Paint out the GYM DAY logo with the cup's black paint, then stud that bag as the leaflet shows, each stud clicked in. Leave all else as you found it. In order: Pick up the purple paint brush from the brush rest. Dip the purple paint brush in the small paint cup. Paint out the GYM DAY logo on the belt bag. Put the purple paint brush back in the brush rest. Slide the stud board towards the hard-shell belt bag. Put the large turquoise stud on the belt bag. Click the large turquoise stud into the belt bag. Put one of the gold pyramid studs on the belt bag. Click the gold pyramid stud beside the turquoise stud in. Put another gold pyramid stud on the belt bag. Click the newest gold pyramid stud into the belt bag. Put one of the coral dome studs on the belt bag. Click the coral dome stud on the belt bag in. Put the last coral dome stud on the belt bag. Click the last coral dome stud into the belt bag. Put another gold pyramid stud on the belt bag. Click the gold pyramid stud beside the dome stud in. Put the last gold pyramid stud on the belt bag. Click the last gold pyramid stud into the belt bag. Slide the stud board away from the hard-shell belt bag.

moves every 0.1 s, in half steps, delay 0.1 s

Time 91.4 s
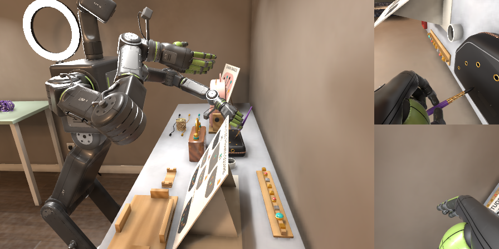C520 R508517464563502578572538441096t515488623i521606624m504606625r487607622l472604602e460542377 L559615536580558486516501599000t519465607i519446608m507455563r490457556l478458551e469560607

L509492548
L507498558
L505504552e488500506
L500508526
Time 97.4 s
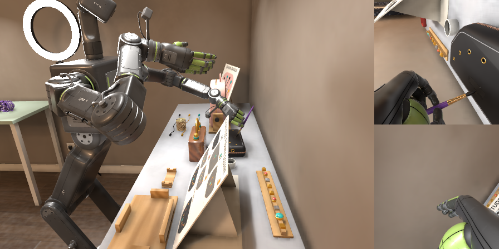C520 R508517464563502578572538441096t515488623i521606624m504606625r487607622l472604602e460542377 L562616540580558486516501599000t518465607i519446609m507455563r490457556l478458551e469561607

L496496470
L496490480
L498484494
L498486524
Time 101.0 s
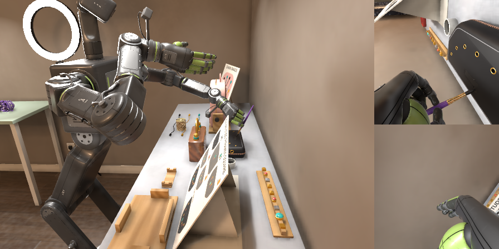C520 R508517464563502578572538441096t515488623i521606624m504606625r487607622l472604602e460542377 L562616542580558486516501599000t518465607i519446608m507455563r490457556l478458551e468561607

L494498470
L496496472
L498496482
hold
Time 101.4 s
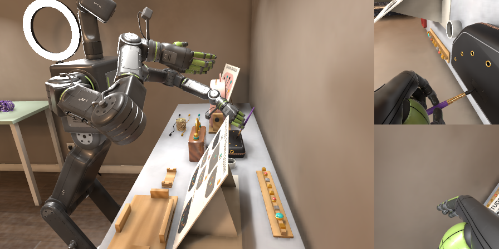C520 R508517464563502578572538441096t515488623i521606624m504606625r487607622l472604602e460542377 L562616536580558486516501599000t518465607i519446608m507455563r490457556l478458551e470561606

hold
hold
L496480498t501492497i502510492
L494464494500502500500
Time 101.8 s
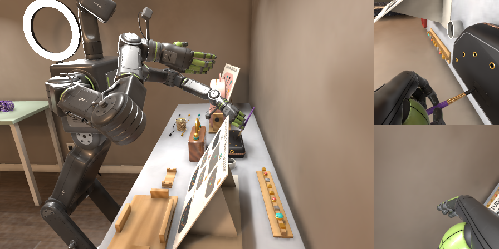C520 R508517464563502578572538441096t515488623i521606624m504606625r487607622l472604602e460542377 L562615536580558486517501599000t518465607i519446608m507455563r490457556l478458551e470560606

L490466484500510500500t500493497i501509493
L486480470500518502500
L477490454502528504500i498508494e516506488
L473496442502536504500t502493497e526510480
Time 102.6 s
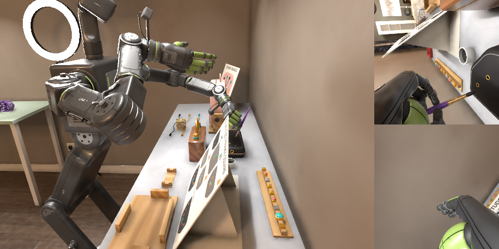C520 R508517464563502578571538441096t515488623i521606624m504606625r487607622l472604602e460542377 L553610517566562457553502585000t518465607i520446608m507455563r490457556l478458551e478562600

L471498434502540504500
L471498436502540506500
L471500436502540506500
L473500434502536504500e543506443
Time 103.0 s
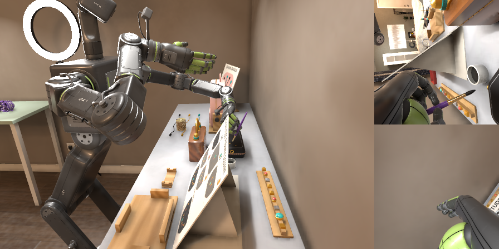C520 R508517464563502578571538441096t515488623i521606624m504606625r487607622l472604602e460542377 L547610504550564442574503568000t518465607i520446608m507455563r490457556l478458551e485565592

L477512438502526504500
L483524448502516502500
L489526460i501507495
L494520474500502500500
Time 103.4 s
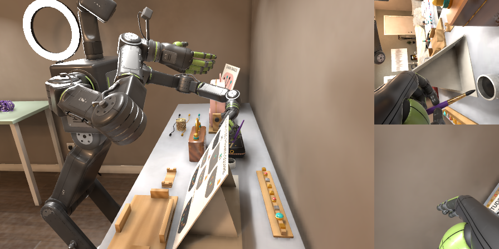C520 R508517464563502578571538441096t515488623i521606624m504606625r487607622l472604602e460542377 L541614490535566434586505550000t518465607i520446608m507455563r490457556l478458551e492568580

L496512488
hold
hold
hold
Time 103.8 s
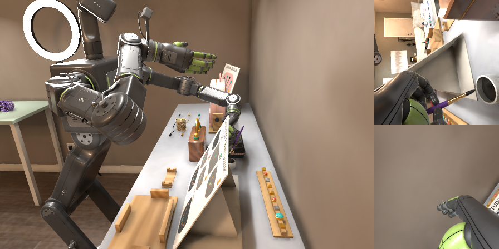C520 R508517464563502578572538441096t515488623i521606624m504606625r487607622l472604602e460541377 L541617488535566434586505550000t518465607i520446608m507455563r490457556l478458551e492569578

hold
hold
hold
hold
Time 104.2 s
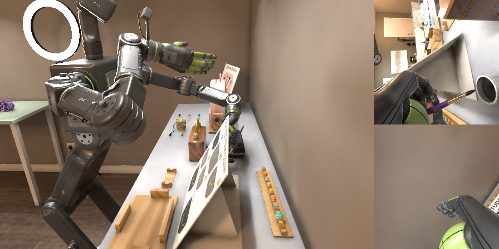C520 R508517464563502578572538441096t515488623i521606624m504606625r487607622l472604602e460542377 L541617488535566434586505550000t518465607i520446608m507455563r490457556l478458551e492569578

L498510502496500498500t502494497
L496524506494500496500
L494530504494498498500t501494498i501506496
L496526502496498498500
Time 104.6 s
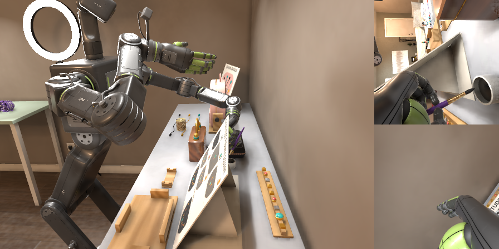C520 R508517464563502578572538441096t515488623i521606624m504606625r487607622l472604602e460542377 L541619488536565432586505550000t519465607i520446608m507455563r490457556l478458551e491571579

L496524500
L498524500i500506496e502506492
L500522500
L498516500
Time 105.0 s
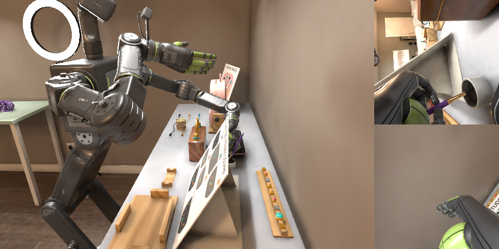C520 R508517464563502578571538441096t515488623i521606624m504606625r487607622l472604602e460542377 L540626489536563431586505551000t519465607i519446608m507455563r490457556l478458551e490575577

L498510500
hold
hold
L496494500
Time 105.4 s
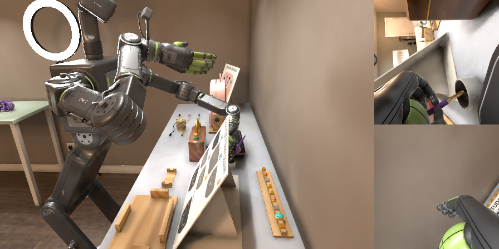C520 R508517464563502578572538441096t515488623i521606624m504606625r487607622l472604602e460542377 L541628489536563431586505551000t519465607i519446608m507455563r490457556l478458551e490575577

L496478500
L498460500
L498448500
L498444500
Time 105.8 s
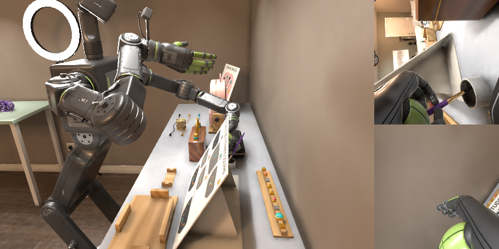C520 R508517464563502578572538441096t515488623i521606624m504606625r487607622l472604602e460542377 L540623489537563432586505551000t519465607i519446608m507455563r490457556l478458551e491572579

L498446500
L498448504e504474512
L502456512500498500500e500474516
L508466526500492500500
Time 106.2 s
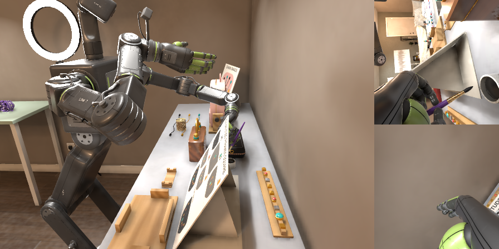C520 R508517464563502578572538441096t515488623i521606624m504606625r487607622l472604602e460542377 L541613489537563432586505551000t519465607i519446608m507455563r490457556l478458551e491569581

L519482550500484502500
L529494572500476500500
L535500586502470500500
L537500592502468500500e471484542
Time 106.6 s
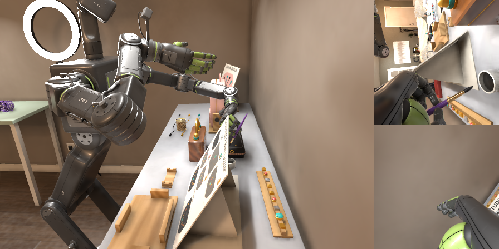C520 R508517464563502578572538441096t515488623i521606624m504606625r487607622l472604602e460542377 L547609502546564438578505563000t519465607i519446608m507455563r490457556l478458551e486565591

L537500592502468500500e469482540
L535500588502466500500e468486536
L529502582500464498500e464488536
L521504578500462496500
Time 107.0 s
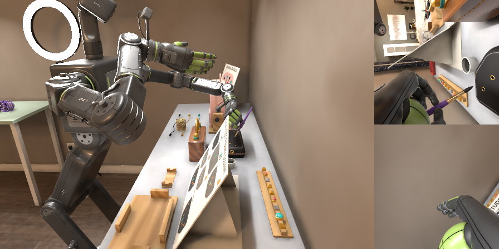C520 R508517464563502578572538441096t515488623i521606624m504606625r487607622l472604602e460542377 L556610522560565453559504580000t519465607i519446608m507455563r490457556l478458551e478562600

L515504572500460494500
L509506564500458492500
L505506556500462492500
L505504546500468492500
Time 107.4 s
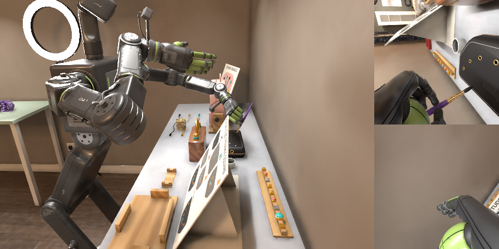C520 R508517464563502578572538441096t515488623i521606624m504606625r487607622l472604602e460542377 L559611536573562470536503593000t519465607i519446608m507455563r490457556l478458551e471560606

L504502534500476494500t499494497i501506497
L500502520500484496500
L498500510500490498500
L498498502
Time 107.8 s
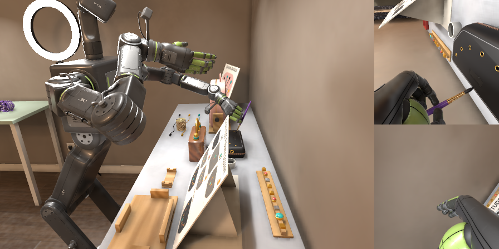C520 R508517464563502578572538441096t515488623i521606624m504606625r487607622l472604602e460542377 L561612545580558485517502599000t518465607i519446608m507455563r490457556l478458551e466558610

hold
hold
hold
hold
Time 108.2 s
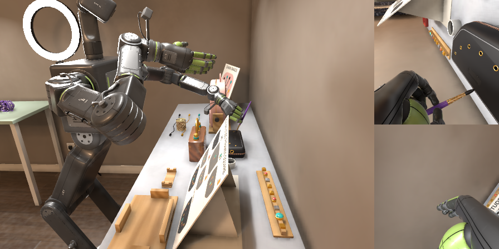C520 R508517464563502578571538441096t515488623i521606624m504606625r487607622l472604602e460542377 L561612546580558486516502599000t518465607i519446608m507455563r490457556l478458551e466558610

L498496496
hold
hold
hold
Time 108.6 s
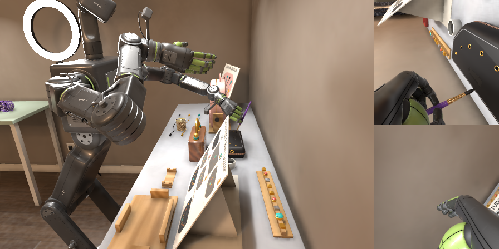C520 R508517464563502578572538441096t515488623i521606624m504606625r487607622l472604602e460542377 L561612545580558486516502599000t518465607i519446608m507455563r490457556l478458551e466558609

L500506498
L500516498
L502518498
L502512498
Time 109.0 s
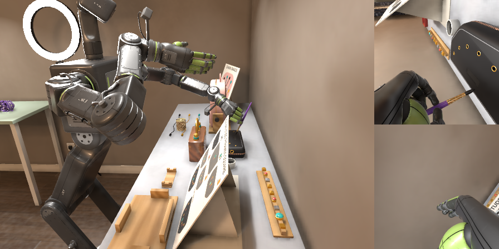C520 R508517464563502578572538441096t515488623i521606624m504606625r487607622l472604602e460542377 L561614545580558486516502599000t518465607i519446608m507455563r490457556l478458551e466560609

L500506498
hold
hold
hold
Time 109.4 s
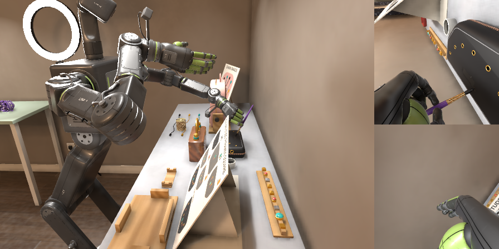C520 R508517464563502578572538441096t515488623i521606624m504606625r487607622l472604602e460542377 L562616545580558486516502599000t517465606i519446608m507455563r490457556l478458551e467561608

hold
hold
hold
L496496488
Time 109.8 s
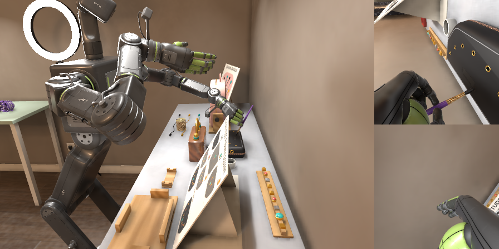C520 R508517464563502578572538441096t515488623i521606624m504606625r487607622l472604602e460542377 L562616545580558486516502599000t517465606i519446608m507455563r490457556l478458551e467561608

L494496474
L496496468e514494494
L496496470
L496496472
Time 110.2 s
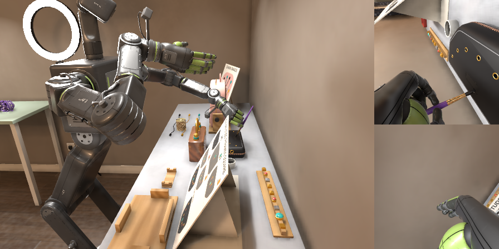C520 R508517464563502578572538441096t515488623i521606624m504606625r487607622l472604602e460542377 L561616540580558486516502599000t517465606i519446608m507455563r490457556l478458551e469560607

L494498472
L494496470
L496494472
L496490480
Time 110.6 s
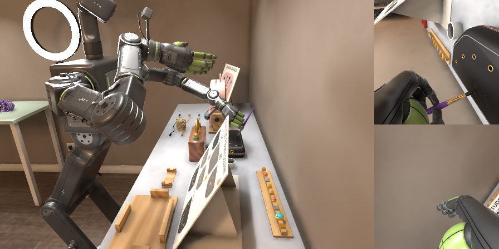C520 R508517464563502578571538441096t515488623i521606624m504606625r487607622l472604602e460542377 L561616534580558486516502599000t517465606i519446608m507455563r490457556l478458551e471559606

L496486494
L500486524
L503492552
L503500564
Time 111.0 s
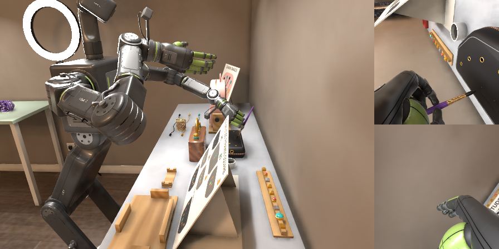C520 R508517464563502578572538441096t515488623i521606624m504606625r487607622l472604602e460542377 L561614536580558486516502599000t517465606i519446608m507455563r490457556l478458551e469559607

L505504558
L502506528
L500508498
L498504480
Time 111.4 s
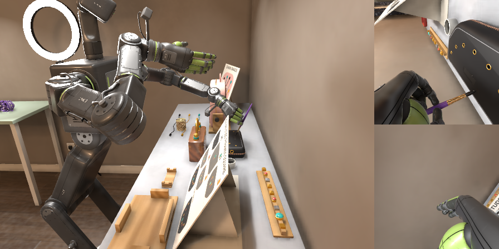C520 R508517464563502578572538441096t515488623i521606624m504606625r487607622l472604602e460542377 L562615546580558485516502599000t517465606i519446608m507455563r490457556l478458551e466561608

L494500472e510494496
L494496470
L494496472
L494498472
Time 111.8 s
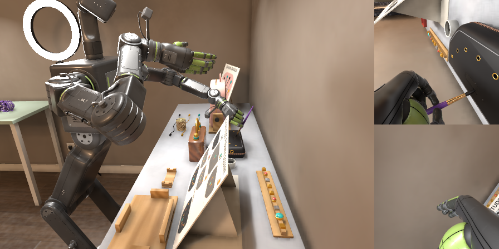C520 R508517464563502578571538441096t515488623i521606624m504606625r487607622l472604602e460542377 L561616540580558486516502599000t517465606i519446608m507455563r490457556l478458551e469560607

L496496472
L496496470
L496496472
L496490480t502495498i501506496
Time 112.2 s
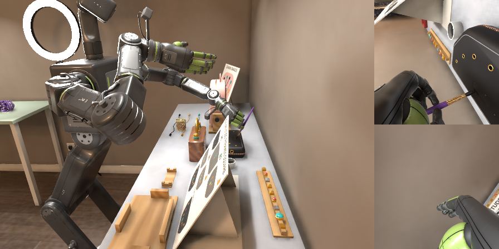C520 R508517464563502578572538441096t515488623i521606624m504606625r487607622l472604602e460542377 L561616534580558486516502599000t517465606i519446608m507455563r490457556l478458551e471559606

L496486494
L498486524
L503492550
L505498562
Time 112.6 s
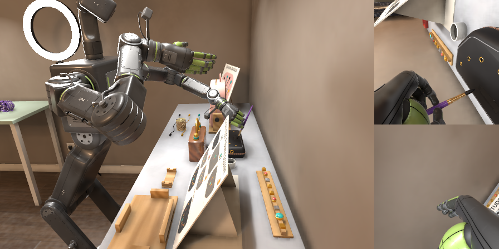C520 R508517464563502578571538441096t515488623i521606624m504606625r487607622l472604602e460542377 L561614535580558486516502599000t518465606i519446608m507455563r490457556l478458551e470558607

L505504558
L502508530
L498508500
L496504480e510496496
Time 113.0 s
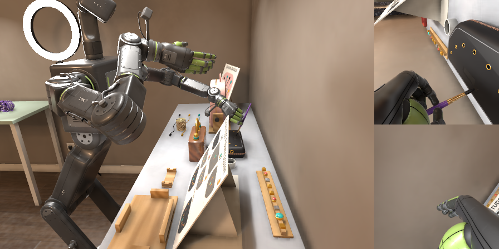C520 R508517464563502578572538441096t515488623i521606624m504606625r487607622l472604602e460542377 L562615546580558485516502599000t518465606i519446608m507455563r490457556l478458551e466561608

L494500472
L496494470
L494496470
L496496472
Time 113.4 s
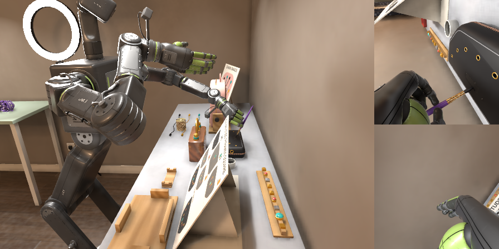C520 R508517464563502578571538441096t515488623i521606624m504606625r487607622l472604602e460542377 L561616540580558486516502599000t518465606i519446608m507455563r490457556l478458551e469559607

L496498472
L494496470
L494496470
L496490480
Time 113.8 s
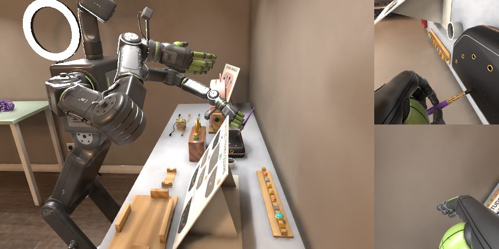C520 R508517464563502578572538441096t515488623i521606624m504606625r487607622l472604602e460542377 L561616535580558486516502599000t518465606i519446608m507455563r490457556l478458551e470559606

L498486494
L500486524
L503490552
L503500564
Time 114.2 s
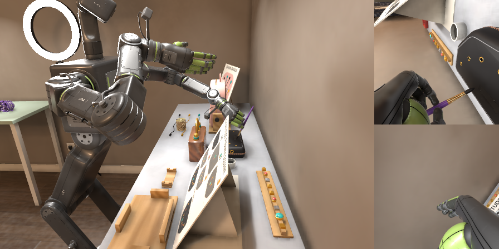C520 R508517464563502578572538441096t515488623i521606624m504606625r487607622l472604602e460542377 L561614536580558486516502599000t518465606i519446608m507455563r490457556l478458551e469558608

L503504558
L502508528
L500508500
L498504480
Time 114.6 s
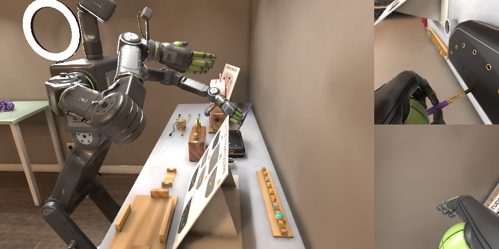C520 R508517464563502578572538441096t515488623i521606624m504606625r487607622l472604602e460542377 L562615546580558485516502599000t518465606i519446608m507455563r490457556l478458551e466560608

L494500472
L494496470e512492496
L494496470
L496496472
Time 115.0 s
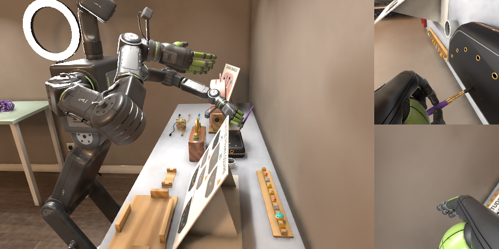C520 R508517464563502578572538441096t515488623i521606624m504606625r487607622l472604602e460542377 L561616540580558486516502599000t518465606i519446608m507455563r490457556l478458551e469559607

L494498470
L494496470
L496496472
L496496482
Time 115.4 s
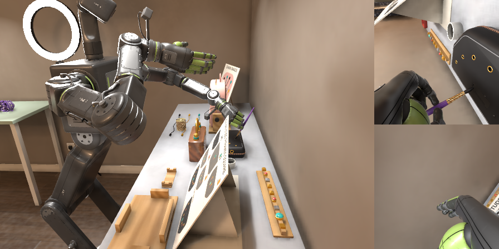C520 R508517464563502578572538441096t515488623i521606624m504606625r487607622l472604602e460542377 L560616534580558486516502599000t518465606i519446608m507455563r490457556l478458551e471559606

hold
hold
L498498500
hold
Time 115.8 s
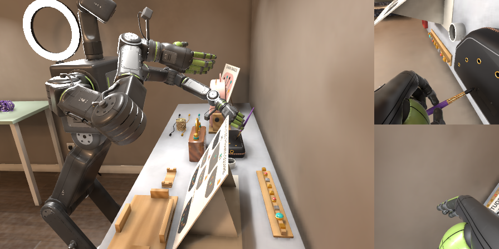C520 R508517464563502578572538441096t515488623i521606624m504606625r487607622l472604602e460542377 L560616533580558486516502599000t518465606i519446608m507455563r490457556l478458551e471559606

L498492496
L498486498
L502486524
L507492550
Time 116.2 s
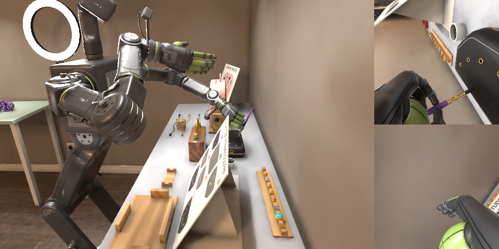C520 R508517464563502578572538441096t515488623i521606624m504606625r487607622l472604602e460542377 L560614533580558485517502599000t518465606i519446608m507455563r490457556l478458551e470558607

L507500562
L505504558
L502508530
L500508500
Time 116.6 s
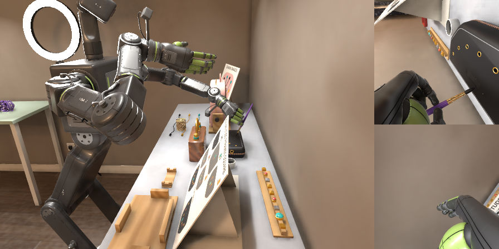C520 R508517464563502578572538441096t515488623i521606624m504606625r487607622l472604602e460542377 L562615546580558486516502599000t518465606i519446608m507455563r490457556l478458551e467560608

L498504478
L496498472e512496494
L494496470e510492496
L494496472
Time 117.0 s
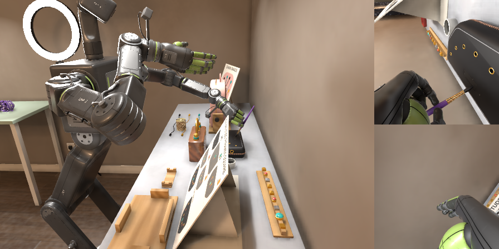C520 R508517464563502578571538441096t515488623i521606624m504606625r487607622l472604602e460542376 L562616542580558486517502599000t518465606i519446608m507455563r490457556l478458551e468560608

L494498472
L496498472
L496496470
L494496470
